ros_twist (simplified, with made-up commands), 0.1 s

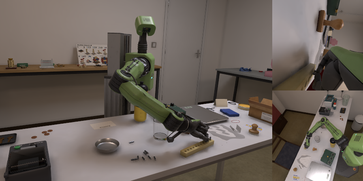R 500 -429 773, 88 3 -47, -2 100 2, 0, tips 18 37 106, 19 53 108, 6 44 67, -10 42 60. Base. Camera 403 -1352 1196, -27 93 -24, 96 28 4

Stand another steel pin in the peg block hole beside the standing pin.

twist: {linear: {x: 0.000, y: 0.000, z: 0.000}, angular: {x: 0.00, y: 0.00, z: 0.00}}
gripper: {position: 0.002}
thumb: {thumb_x: 0.000, thumb_y: -0.016, thumb_z: 0.001}
index: {index_x: -0.005, index_y: 0.012, index_z: 0.001}
middle: {middle_x: 0.000, middle_y: 0.000, middle_z: 0.000}
ring: {ring_x: 0.000, ring_y: 0.000, ring_z: 0.000}
cmd_vel: {linear: {x: 0.000, y: 0.000}, angular: {z: 0.00}}
